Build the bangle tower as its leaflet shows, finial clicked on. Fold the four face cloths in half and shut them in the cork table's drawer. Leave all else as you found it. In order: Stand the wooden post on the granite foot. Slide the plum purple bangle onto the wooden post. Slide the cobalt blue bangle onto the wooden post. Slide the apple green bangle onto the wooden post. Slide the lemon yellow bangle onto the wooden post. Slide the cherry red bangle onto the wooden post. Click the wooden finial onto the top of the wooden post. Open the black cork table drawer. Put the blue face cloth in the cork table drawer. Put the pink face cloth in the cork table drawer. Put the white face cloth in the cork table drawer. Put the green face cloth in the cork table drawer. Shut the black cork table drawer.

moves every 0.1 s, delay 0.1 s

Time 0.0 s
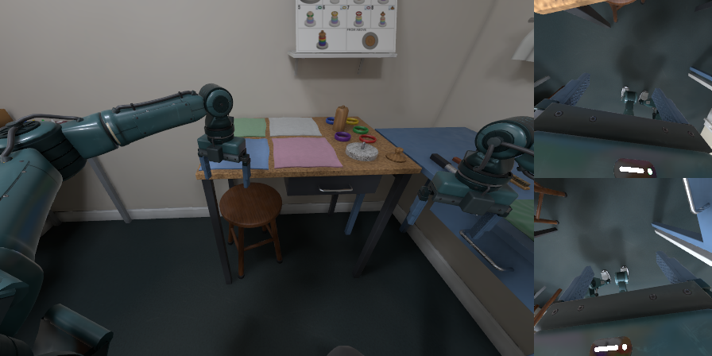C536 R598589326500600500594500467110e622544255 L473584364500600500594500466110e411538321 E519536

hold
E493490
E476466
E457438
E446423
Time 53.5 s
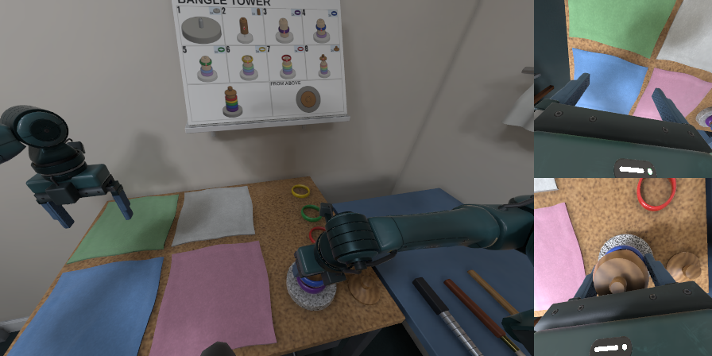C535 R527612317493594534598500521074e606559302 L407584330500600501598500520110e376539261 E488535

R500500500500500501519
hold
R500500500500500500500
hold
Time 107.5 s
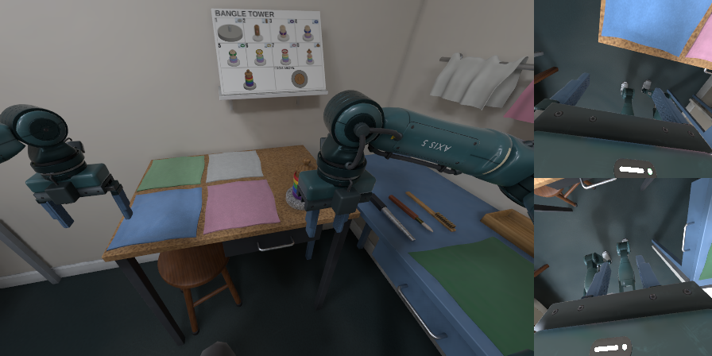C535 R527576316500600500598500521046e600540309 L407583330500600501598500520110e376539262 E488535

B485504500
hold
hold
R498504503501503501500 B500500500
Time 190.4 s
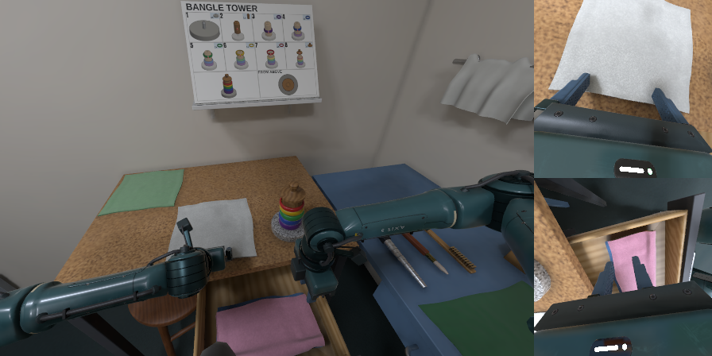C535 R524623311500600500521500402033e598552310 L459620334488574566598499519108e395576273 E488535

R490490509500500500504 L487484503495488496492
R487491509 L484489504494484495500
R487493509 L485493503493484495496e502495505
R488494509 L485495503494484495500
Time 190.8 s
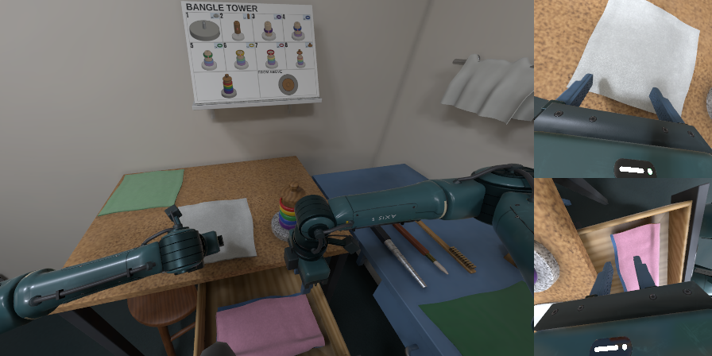C535 R520619315500600500521500402037e593551313 L453615335481580556592495539096e395574274 E488535

R488495509500500500505 L485495503494484495495
R488495509 L486496503494484495500
R488495509 L486497503494484495495
R488495508 L487497502494484495500
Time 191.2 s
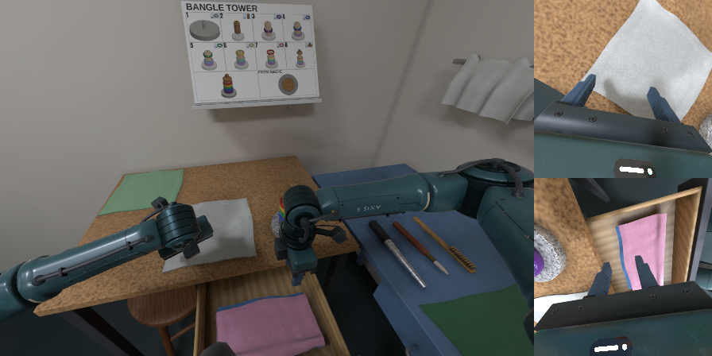C535 R514617319500600500521500402042e588550315 L447613337475587543580493560086e396574275 E488535

R488495508500500500505 L486497502494484495495
R488495509 L487497502494484495500
R488495510 L487498503494484494496
R487495511 L487498503494484494500e501496503
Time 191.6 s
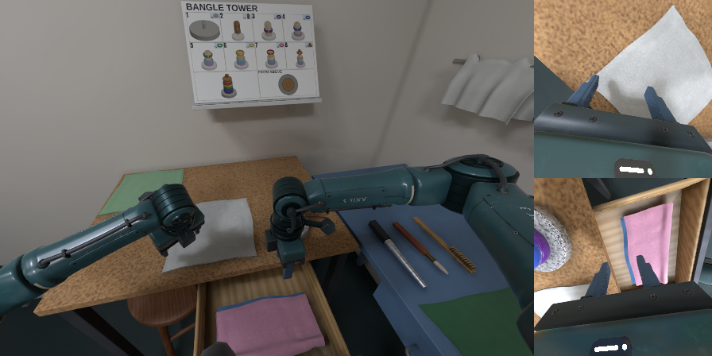C535 R509614323500600500521500402047e583550318 L441612338474592529563494578077e397574276 E488535

R487496512500500500504 L488498503494484495495
R487496513 L489497504495484495500
R487497514 L490498505495484494496e502495504
R486497516 L490499506495484494500e501493504
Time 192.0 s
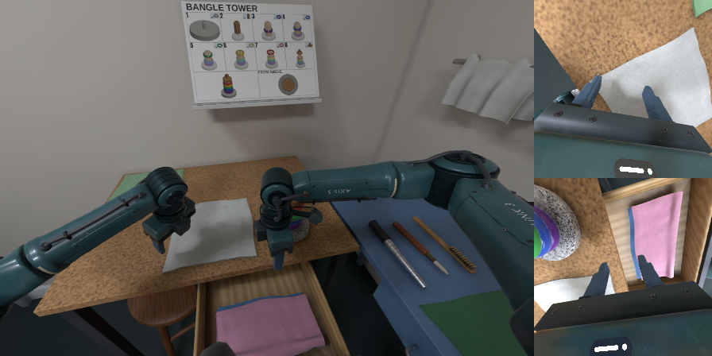C535 R504613328500600500521500402051e577549320 L437611339476596515542496591068e398572278 E488535

R485498518501501500503 L490500507496484494496e501492505
R484498521 L492500508496484494500e502495504
R484499524 L493501509497484494497
R483500529 L496503511498484494500
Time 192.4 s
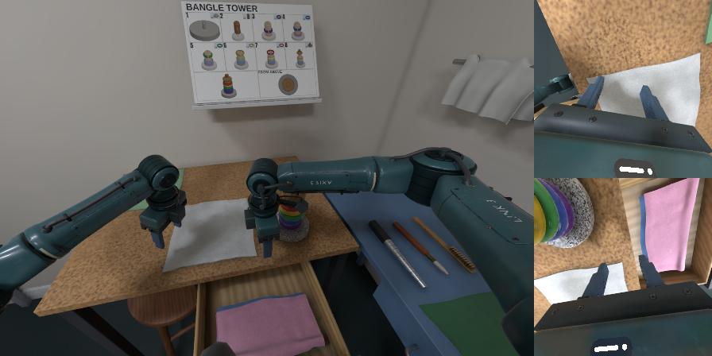C535 R497612337501600501520500402054e570549322 L433611343483598504519499598061e399570280 E488535

R482502534 L497504513498485494497
R481504538500500501500 L499505515499485493500
R481505539 L500507517500485493500
R481507539 L500509517500485494500
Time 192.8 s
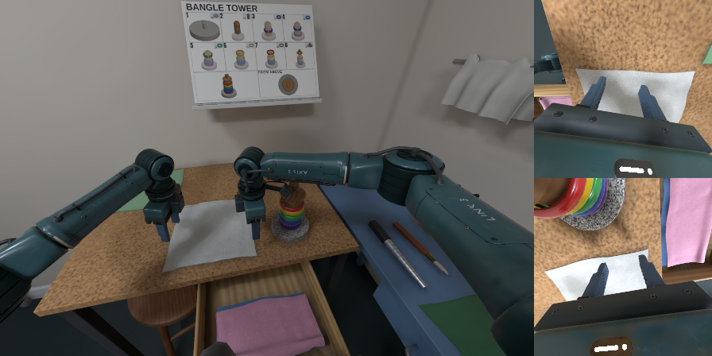C535 R489613353500600500520500402054e558550323 L432613349493600499497501600058e403570283 E488535

R482510538500500500500 L501511516500486495497
R487515529 L500515512501490496500
R491519519 L499518508501494497500
R496518510 L500517505
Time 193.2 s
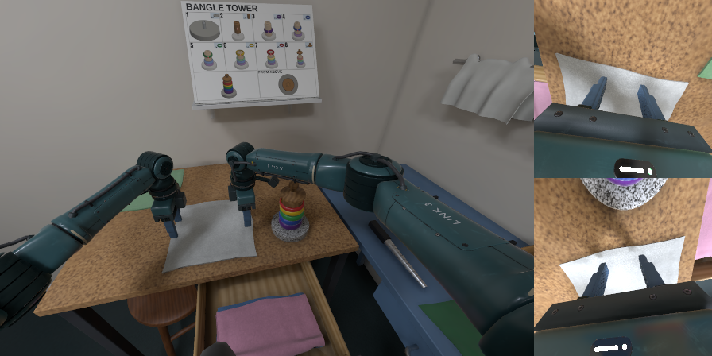C535 R484619365500600499520499402054e544553322 L432619355500600498481501598055e408572285 E488535

R499514504 L500513503
R500508502 L500507501
hold
R500500500
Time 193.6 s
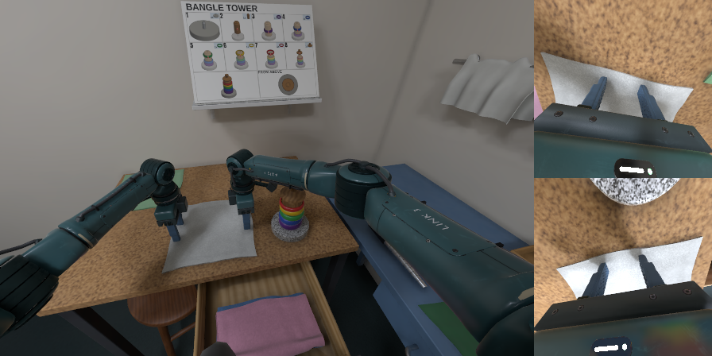C535 R483623366500600500520500402054e542555321 L433623355500600499481501598055e409573285 E488535

hold
R500501500 L500501499
R500503501 L500504500
R500506501 L499506501
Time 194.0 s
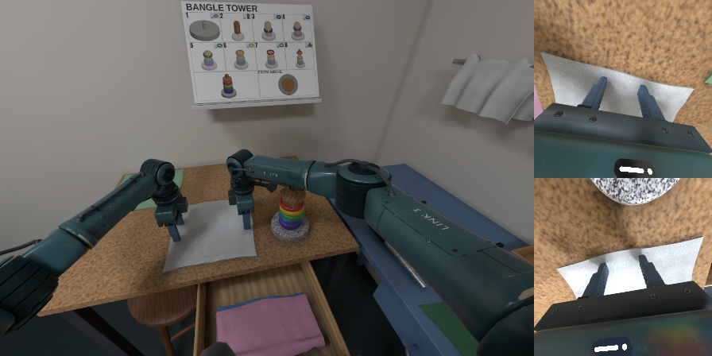C535 R483624366500600500520500402054e542556321 L433624355500600499481501598055e409573284 E488535

R500506501 L500506501
R499505500 L500505500
R499505500
L500504500499500500500
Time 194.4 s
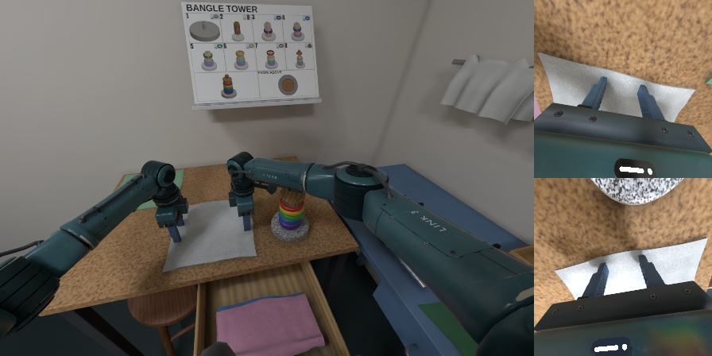C535 R483625367500600500520500402054e541556321 L432624356500600499481501598055e409574285 E488535

hold
R500504500500501500490 L500504501499500500490
R500504500500501500490 L500504500499500500490
R500504500500500500496
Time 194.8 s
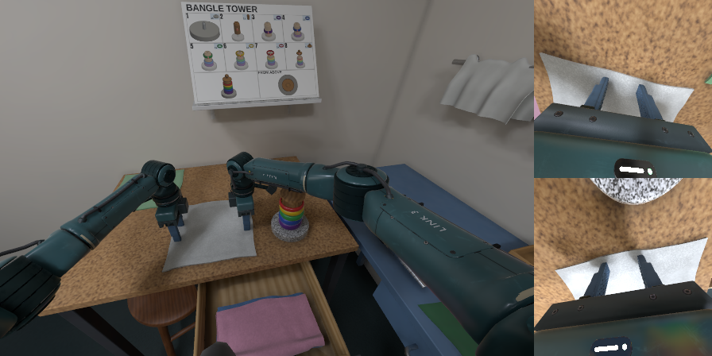C535 R483625367500600500519500402045e541556321 L432624356500600499481501598046e409574285 E488535

hold
R500504500500500500490 L500504499499500500490
R500504500499500500490 L500504499499500500490
hold
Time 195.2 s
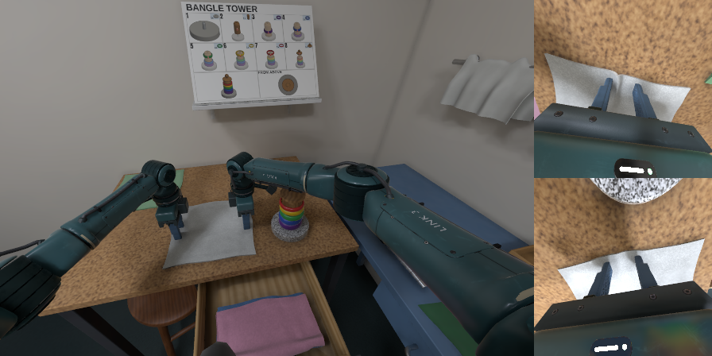C535 R483625367500600500519500402037e541556321 L432624356500600499481501598036e409574285 E488535

R500504500500500500503 L500505499499500500503
R500504500500500500493 L500505499499500500493
R500504500500500500490 L499504499499500500490
R500504500500500500496
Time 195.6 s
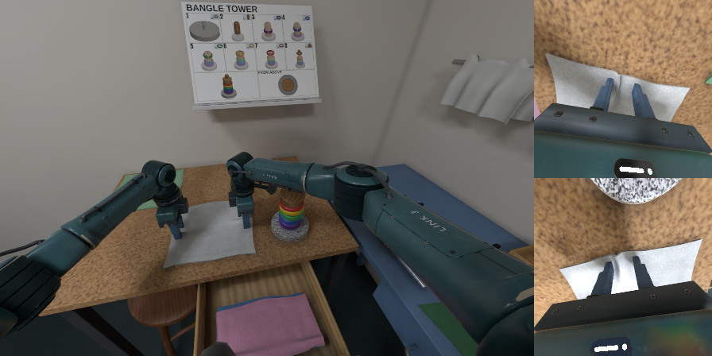C535 R483625367500600501519501402029e541556321 L432624356500600499481501598029e409574285 E488535

R500504500500500500503
R500504500499500500492 L500505499499500500492
R500504499499500500490
hold
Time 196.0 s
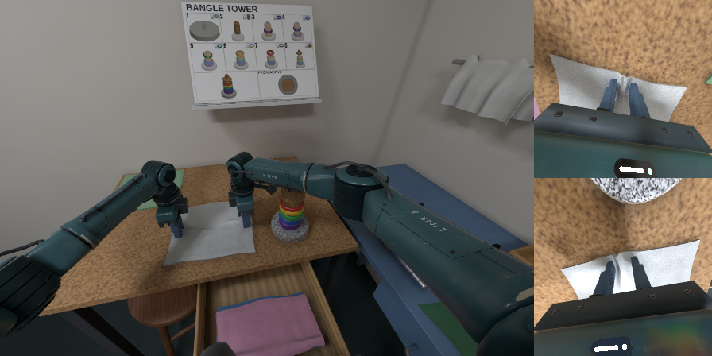C535 R483625367500600500519500402022e541556321 L432624356500600499481501598022e409574285 E488535

hold
R500504500500500500490 L500504499499500500490
R500505500500500500490 L500504499499500500490
R501504500500500500497
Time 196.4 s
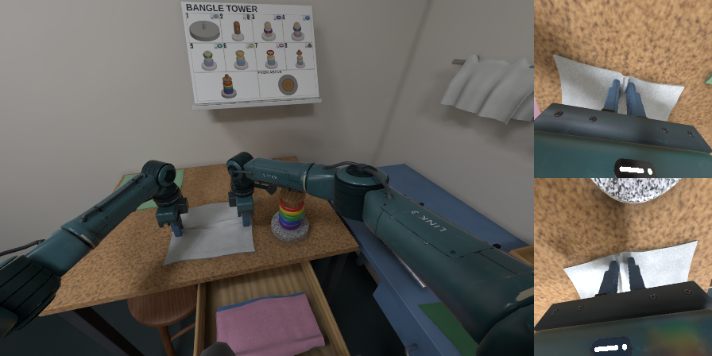C535 R483625367499600501519501402014e541556321 L432624356499600499481501598013e409574285 E488535

L499505499499500500503
R501505500499500499493 L499505499499500500495
hold
R501504500
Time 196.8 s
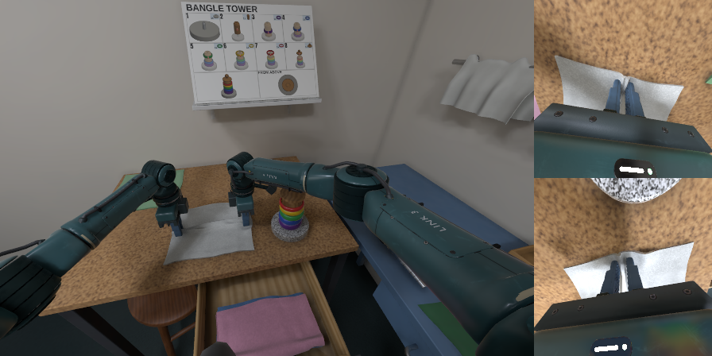C535 R483625367500600500519500402009e541556321 L432624356500600499481501598009e409574285 E488535

L500504499
R500505499500500500500
hold
R500504499499500500495
hold
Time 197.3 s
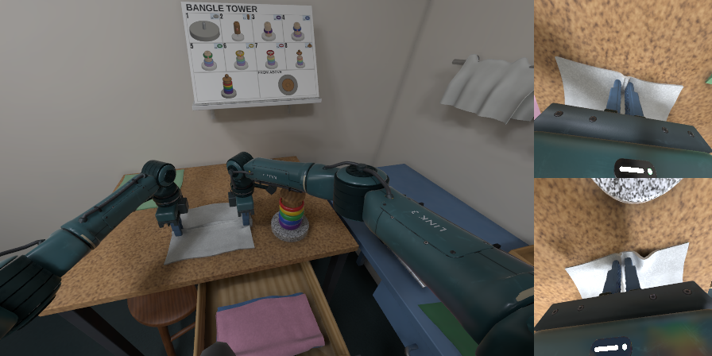C535 R483625367500600501519501402008e541556321 L432624356499600499481501598008e409574285 E488535

hold
L500505499
hold
hold
hold
hold
hold
hold
L500504499
hold
hold
hold
hold
L499505499
hold
hold
hold
hold
hold
hold
hold
hold
L500504499
hold
hold
L499505499
hold
hold
hold
hold
hold
hold
hold
hold
L500504499
hold
hold
L499505499
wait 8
L500504499
hold
hold
hold
R500498499 L499498500
R501490499 L499491500
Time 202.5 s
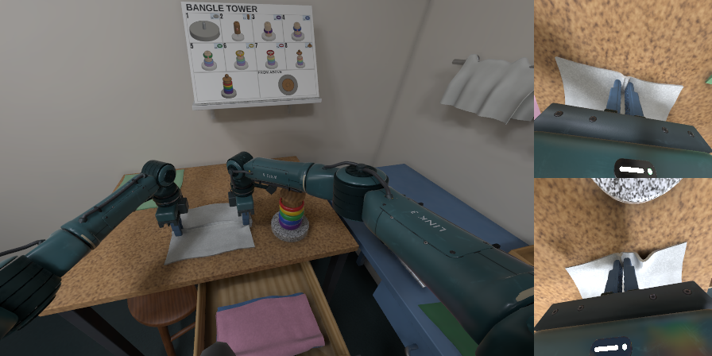C535 R483624367500600500519500402005e541556321 L432624356500600499481501598008e409573285 E488535

R501480500500500500500 L500480500
R501471500 L500471500
R500468500 L500468500
R500467500 L500469500
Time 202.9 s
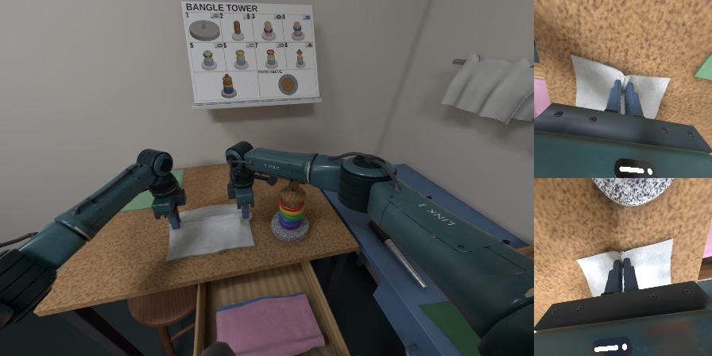C535 R483614366500600500519500402005e543551322 L432613356499600498481501598008e408570286 E488535

R500468500 L500469501
R501468500 L499469500
R501468500 L500469500
R502469499 L501470499e495480503
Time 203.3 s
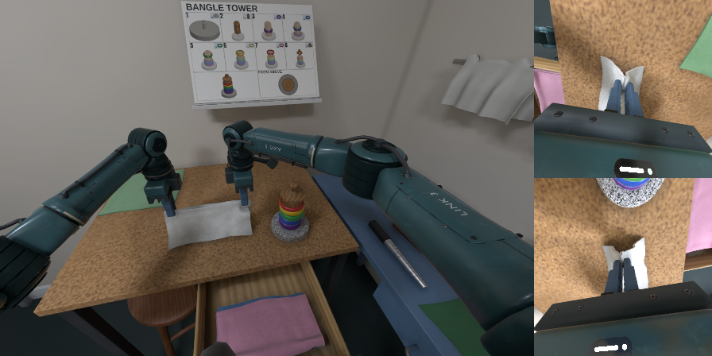C535 R483600366500600500519500402005e544544323 L432600356499600498481501598008e408564288 E488535

R507473493 L507473494e491479500
R512478487 L512477488e488481497
R517487481 L517486482500499500500e487487495
R520494478 L520494479e487490494
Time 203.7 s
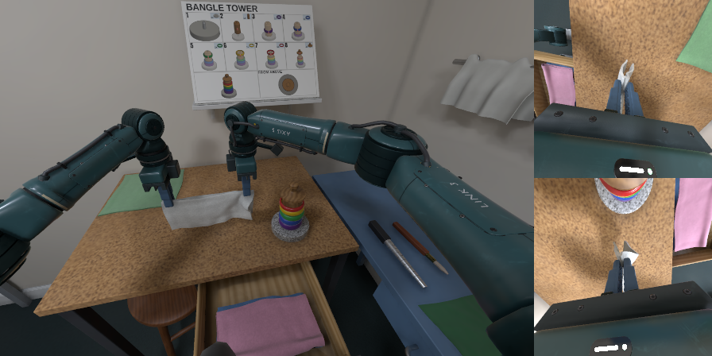C535 R488590361500600500519501402005e552539323 L437590351499600499480501598008e403556287 E488535

R522499477 L522499477e487490493
R522501477 L522501476500500499500e489489495
R522502476 L522502477e492492496
R522502476 L523502477e494492497
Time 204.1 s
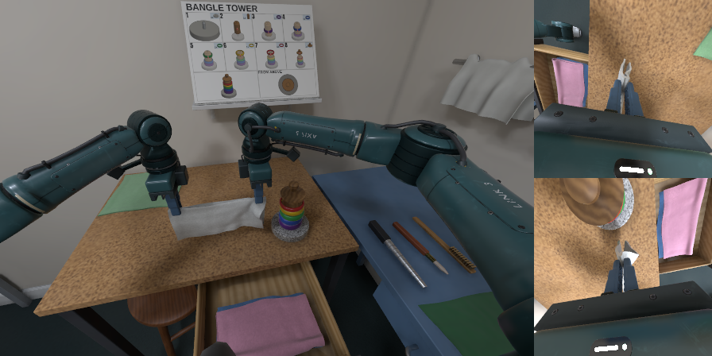C535 R497590351499600501519501402005e566539322 L446590341500600499480501598008e399552285 E488535

R522502476 L523501477e496494498
R522502476 L522501476500499500500
R521502477500499499500 L522502477
R521502477 L522502477
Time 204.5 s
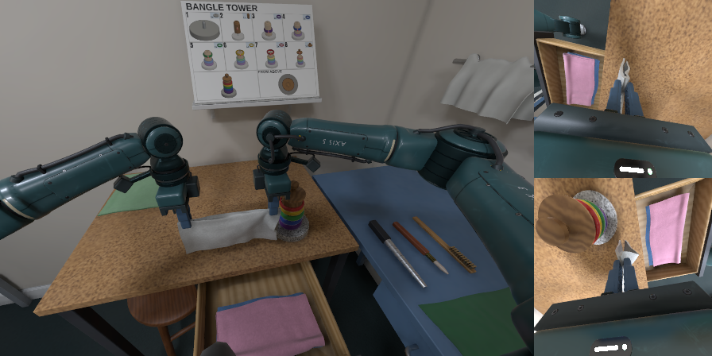C535 R506591341500600501520501402005e578540320 L456591331500600499479500598008e398551285 E488535

R522503477 L522503477
R522504476499500500500 L523504477
R521507477 L522507478
R520511478 L520510479
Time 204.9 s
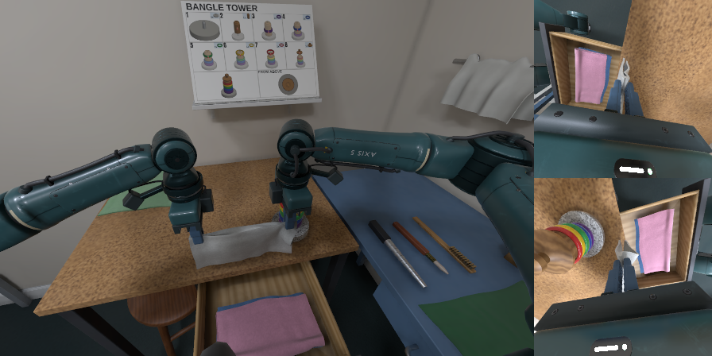C535 R515593331500600501520501402005e588541316 L465593321500600499479501598008e400554286 E488535

R517517482 L518517482
R514522486 L514523485e509530498
R508527492 L508528491
R503530497 L503531497
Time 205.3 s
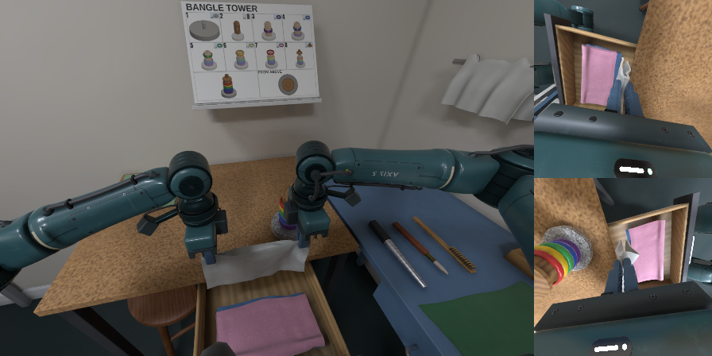C535 R521602325500600500520500402005e595545312 L471602315500600499480501598008e403564286 E488535

R500532500 L500532501
R499531501 L499531501
R499528501 L499528500
R500522501 L500522500
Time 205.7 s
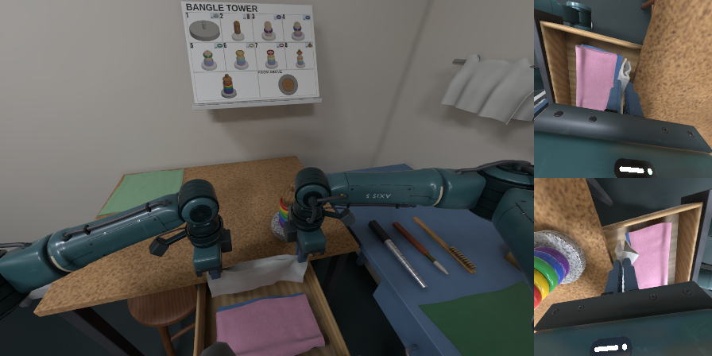C535 R521615325500600500520500402005e594551312 L471615315500600499479501598008e403570283 E488535

R500516500 L500516500
R500511500 L500511500
R500505501 L500506501
hold
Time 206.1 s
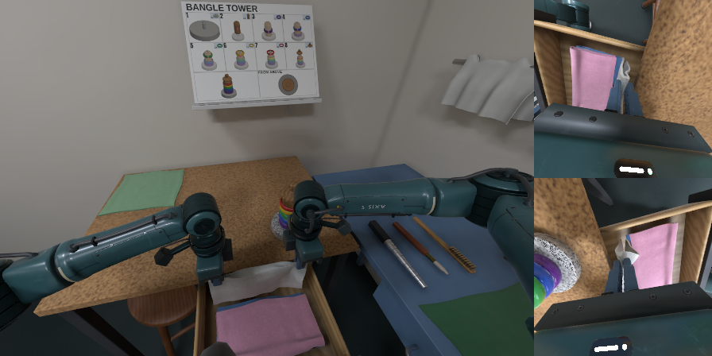C535 R521620325500600500520500402005e594553312 L471620315500600499479501598008e404572282 E488535

R500500500
hold
hold
hold
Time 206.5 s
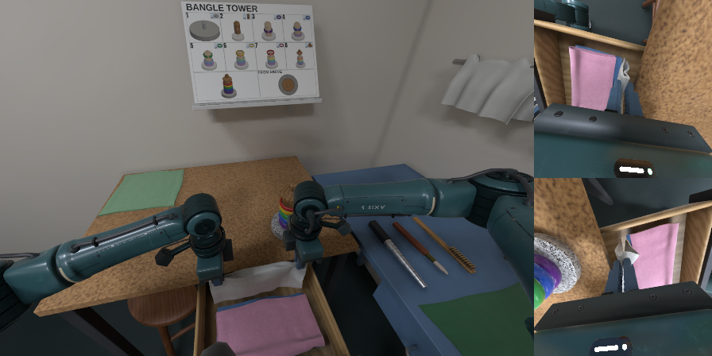C535 R521620325500600500520500402005e594553312 L471620315500600499479501598008e404572282 E488535

hold
hold
hold
hold
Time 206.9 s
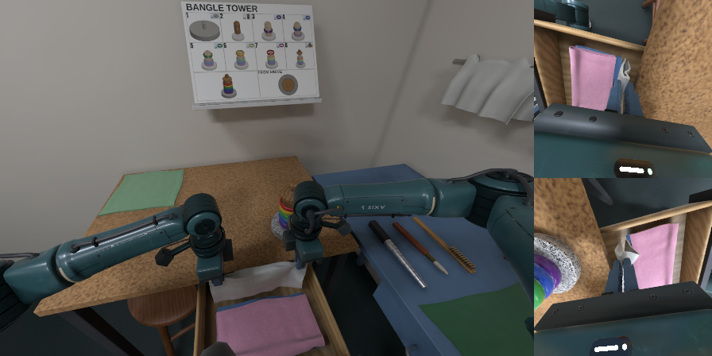C535 R521620325500600500520500402005e594554312 L471620315500600499479501598008e404572282 E488535

hold
hold
hold
hold
R500503499 L500503499
